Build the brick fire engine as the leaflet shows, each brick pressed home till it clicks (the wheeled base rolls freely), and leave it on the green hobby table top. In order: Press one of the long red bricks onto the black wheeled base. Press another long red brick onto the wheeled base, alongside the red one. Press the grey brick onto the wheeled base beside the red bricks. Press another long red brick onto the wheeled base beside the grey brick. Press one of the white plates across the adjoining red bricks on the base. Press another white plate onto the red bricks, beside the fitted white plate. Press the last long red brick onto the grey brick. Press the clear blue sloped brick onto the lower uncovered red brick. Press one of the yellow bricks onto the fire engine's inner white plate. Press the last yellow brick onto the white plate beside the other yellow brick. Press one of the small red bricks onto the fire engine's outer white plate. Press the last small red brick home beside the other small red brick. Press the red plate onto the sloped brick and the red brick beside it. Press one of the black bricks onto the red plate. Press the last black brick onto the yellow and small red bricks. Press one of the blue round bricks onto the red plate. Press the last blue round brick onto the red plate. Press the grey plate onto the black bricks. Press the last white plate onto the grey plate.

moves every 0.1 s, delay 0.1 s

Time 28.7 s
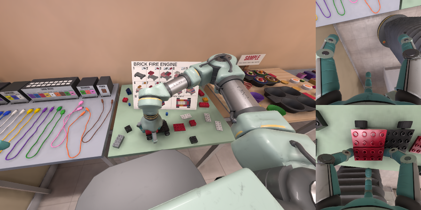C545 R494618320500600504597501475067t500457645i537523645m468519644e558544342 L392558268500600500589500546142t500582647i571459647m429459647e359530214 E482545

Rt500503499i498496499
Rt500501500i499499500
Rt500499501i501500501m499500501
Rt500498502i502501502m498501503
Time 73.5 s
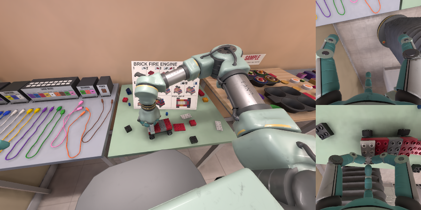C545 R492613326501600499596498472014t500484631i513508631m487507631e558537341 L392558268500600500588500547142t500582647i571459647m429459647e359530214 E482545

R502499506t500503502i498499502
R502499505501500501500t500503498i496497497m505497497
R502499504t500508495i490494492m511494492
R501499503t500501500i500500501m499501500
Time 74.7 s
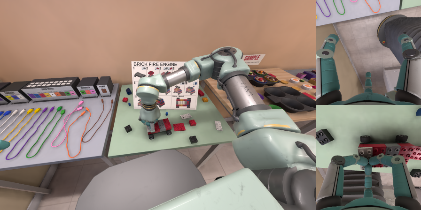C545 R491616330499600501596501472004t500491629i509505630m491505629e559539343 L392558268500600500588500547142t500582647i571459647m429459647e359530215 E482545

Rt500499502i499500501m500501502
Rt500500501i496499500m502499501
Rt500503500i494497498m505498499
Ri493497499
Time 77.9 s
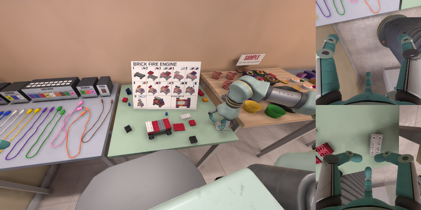C545 R586620335499600499576500435032t500476633i521512633m479512633e636554285 L392558268500600500588500547142t500582647i571459647m429459647e359530215 E482545

R506506500
hold
R500500499500500500500
R500499499
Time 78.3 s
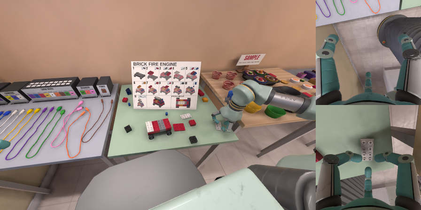C545 R589623335500600500575500434032t500476633i521512633m479512633e636555284 L392558268500600500588500547142t500582647i571459647m429459647e359530215 E482545

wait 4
R499498499
hold
hold
R499499499
hold
hold
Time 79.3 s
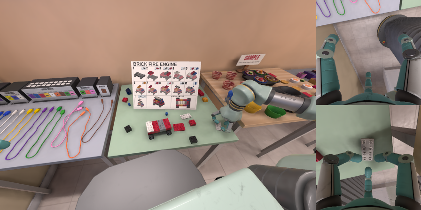C545 R589623335500600500575500434032t500476633i521512633m479512633e636554284 L392558268500600500588500547142t500582647i571459647m429459647e359530215 E482545

hold
R499501499
R499504499
R498509499
R499513499
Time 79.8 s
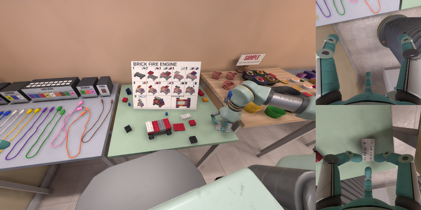C545 R588625335500600500575500434032t500476633i521512633m479512633e636554284 L392558268500600500588500547142t500582647i571459647m429459647e359530215 E482545

R499513499
R500510499t500505500i496498500m504498500
R500505499t500513500i489494500m511494500
hold
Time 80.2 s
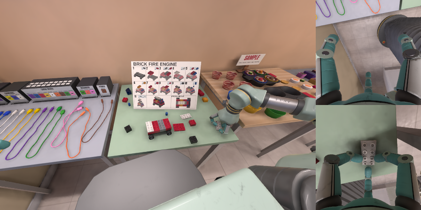C545 R588629335500600500575500434024t500481633i517510633m483510633e636554285 L392558268500600500588500547142t500582647i571459647m429459647e359530215 E482545

Rt500500499i498499498m502499498
Rm502498495
Ri498498495
R499499499i498498498m501499498
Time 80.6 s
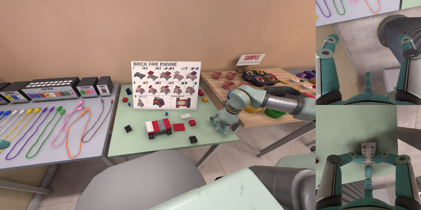C545 R588629335500600500575500434023t500480632i517510632m483510632e636554285 L392558268500600500588500547142t500582647i571459647m429459647e359530215 E482545

R494493498t500501499i499499499
R485486497500498500500
R470472497500496500500
R455461496500493500500
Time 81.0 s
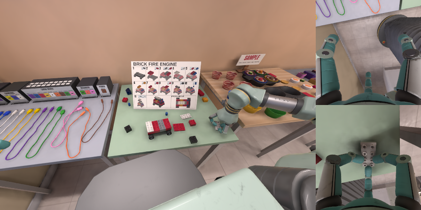C545 R584625334500600500576500435023t500480632i517510632m483510632e635553287 L392558268500600500588500547142t500582647i571459647m429459647e359530215 E482545

R441455495500491500500
R431458493500490500500e470469552
R426469493500489500500e459468560
R425481492500489500500m501499499e450468562
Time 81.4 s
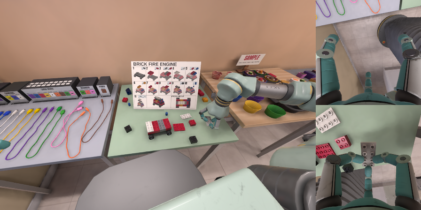C545 R563612333500600500583500444023t500480632i517510632m483510632e626544303 L392558268500600500588500547142t500582647i571459647m429459647e359530215 E482545

R425491492499489500500
R424496492500489501500
R424498492500489501500
R424500492500489501500
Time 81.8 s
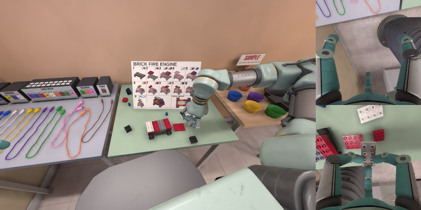C545 R537610330501600500589499455023t500480632i517510632m483509632e605537323 L392558268500600500588500547142t500582647i571459647m429459647e359530214 E482545

R425500492500489501500
R426499492500489501500i499498500
R431499493500489501500
R440500494500491501500
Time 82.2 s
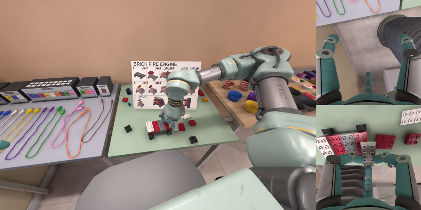C545 R512610328501600500594499467023t500480632i517509632m483509632e580535337 L392558268500600500588500547142t500582647i571459647m429459647e359530214 E482545

R455502495500493501500i499499499
R470504496500495501500
R485504498
R495503499
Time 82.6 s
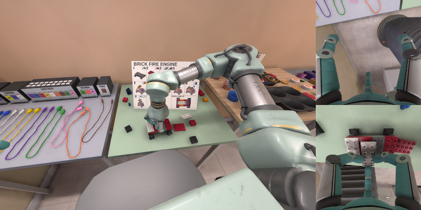C545 R500611327501600500597500474023t500480632i517509632m483509632e567536340 L392558268500600500588500547142t500582647i571459647m429459647e359530214 E482545

Rm500498499
hold
hold
Rt500503499i498499500m502499500
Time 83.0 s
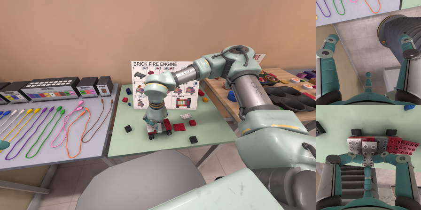C545 R499612327500600500597500474023t500480632i517509632m482508632e566537340 L392558268500600500588500547142t500582647i571459647m429459647e359530214 E482545

hold
Ri498499499
hold
Rt500501499m503499498
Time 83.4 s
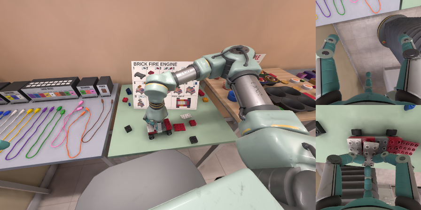C545 R499612327500600500597500474023t500482632i517509633m482509633e566537340 L392558268500600500588500547142t500582647i571459647m429459647e359530214 E482545

hold
hold
R502500500
Rt500501500
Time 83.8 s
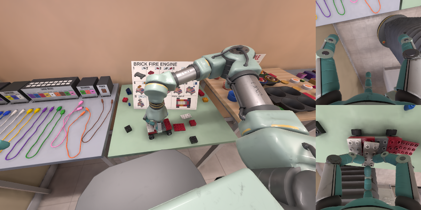C545 R499612327500600500597500474023t500482631i518509633m483508632e566537340 L392558268500600500588500547142t500582647i571459647m429459647e359530214 E482545

Ri497498498m503500499
hold
hold
hold
hold
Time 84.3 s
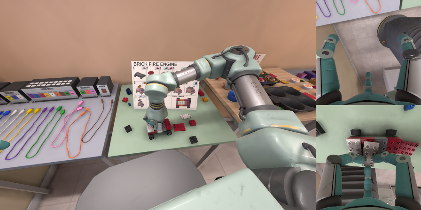C545 R499612327500600500597500474022t500482632i518509633m483508632e567537340 L392558268500600500588500547142t500582647i571459647m429459647e359530214 E482545

hold
R500499500503493499500
R500499500505486497500m504501499e488489500
R499499500505486497500
hold
Ri496499498
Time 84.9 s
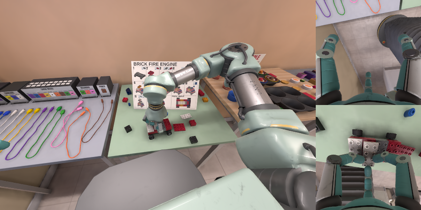C545 R499612327503600505599498486023t500482632i518509633m483509633e563534340 L392558268500600500588500547142t500582647i571459647m429459647e359530214 E482545

R502499500
hold
hold
hold
